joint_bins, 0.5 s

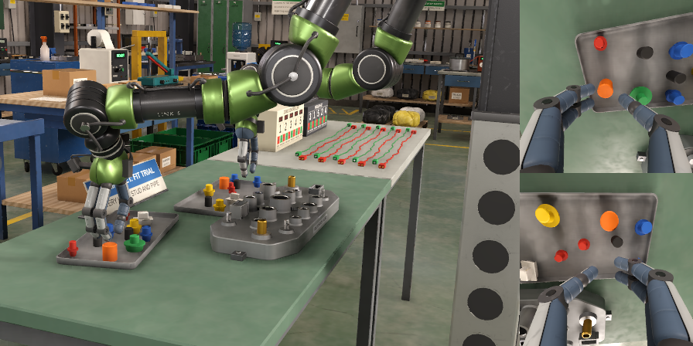R joints 2 15 72 35 -97 76, 543 -182 66, 1 -7 -100, 23 -97 7, 23, tips 0 -21 146, 12 19 147, -12 19 147. L joints 30 19 66 34 -101 66, 516 413 62, -1 5 -100, 9 -99 -5, 33, tips 0 26 145, 12 -24 146, -12 -24 146. Torso joints 818. Base. Camera -223 1313 430, 43 -88 -22, -90 -44 3

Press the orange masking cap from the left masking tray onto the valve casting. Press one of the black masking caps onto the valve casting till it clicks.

132 133 119 131 163 169 47 128 128 128 128 128 128 128 128 128 128 128 128 128 128 128 68 128 128 128 128 128 128 128 128 128 128 128 128 128
